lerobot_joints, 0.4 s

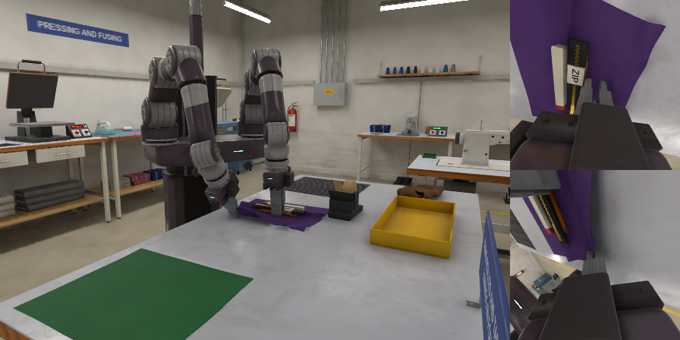R joints -1 38 33 88 43 48 -65, 388 -70 882, -28 50 -82, 39 -72 -58, 2. L joints -22 48 13 86 -5 37 59, 469 37 887, -5 7 -100, 54 -84 -9, 14. Torso joints 741. Base. Camera 1305 -525 1195, -85 49 -19, 50 87 0
{"right_j1.pos": -1.1, "right_j2.pos": 38.3, "right_j3.pos": 33.1, "right_j4.pos": 87.8, "right_j5.pos": 43.0, "right_j6.pos": 48.1, "right_j7.pos": -64.6, "right_grip.pos": 2, "left_j1.pos": -22.0, "left_j2.pos": 48.0, "left_j3.pos": 12.5, "left_j4.pos": 86.4, "left_j5.pos": -4.9, "left_j6.pos": 37.3, "left_j7.pos": 58.6, "left_grip.pos": 15, "t1.pos": 740.7, "forward.pos": 0.0, "left.pos": 0.0, "turn_left.pos": 0.0}

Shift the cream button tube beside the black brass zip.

{"right_j1.pos": -1.1, "right_j2.pos": 38.4, "right_j3.pos": 33.0, "right_j4.pos": 87.7, "right_j5.pos": 42.9, "right_j6.pos": 48.1, "right_j7.pos": -64.6, "right_grip.pos": 0, "left_j1.pos": -21.9, "left_j2.pos": 49.7, "left_j3.pos": 13.0, "left_j4.pos": 85.4, "left_j5.pos": -4.9, "left_j6.pos": 36.0, "left_j7.pos": 58.7, "left_grip.pos": 15, "t1.pos": 740.6, "forward.pos": 0.2, "left.pos": 0.1, "turn_left.pos": 0.0}
